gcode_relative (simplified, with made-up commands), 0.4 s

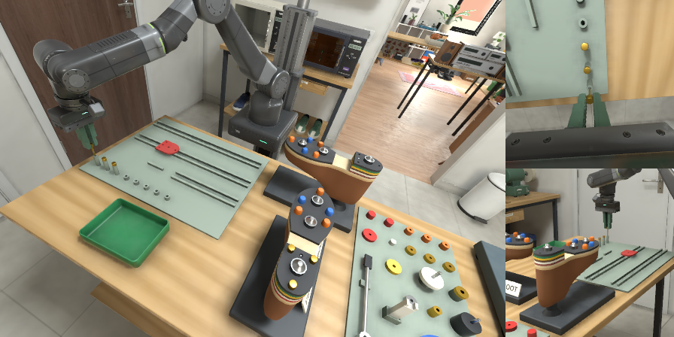R 671 -303 94, 0 -4 -100, 100 0 0, 10. Base. Camera 982 286 541, -72 -22 -66, -42 89 15

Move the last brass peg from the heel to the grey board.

G91 G1 X0.1 Y-0.2 Z-3.8 A0.0 B0.0 C0.0 S0.3
